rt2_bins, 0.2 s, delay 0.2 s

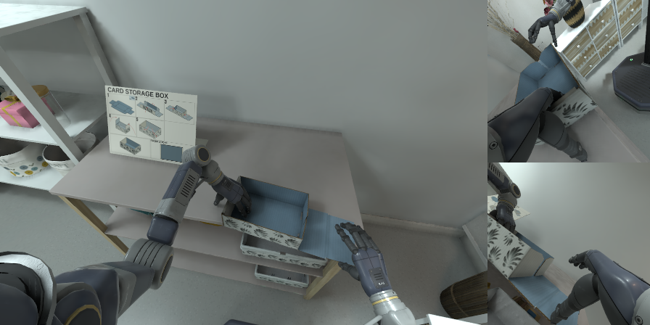R 394 -222 870, 74 29 -61, 58 20 79, 96, tips 15 -12 123, 21 105 124, 4 107 125, -13 107 122, -28 104 102. L 494 129 818, 2 2 -100, 19 98 2, 96, tips 15 12 123, 21 -105 125, 4 -107 125, -13 -107 121, -28 -104 102. Base. Camera 108 15 1463, 69 12 -72, 17 -99 0

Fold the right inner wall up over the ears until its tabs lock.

0 128 127 128 128 128 128 0 128 128 128 128 128 128 128 128 128 128 128 128 128 128 128 128 128 128 128 128 128 0 128 128 128 128 128 128 128 128 128 128 128 128 128 128 128 128 128 128
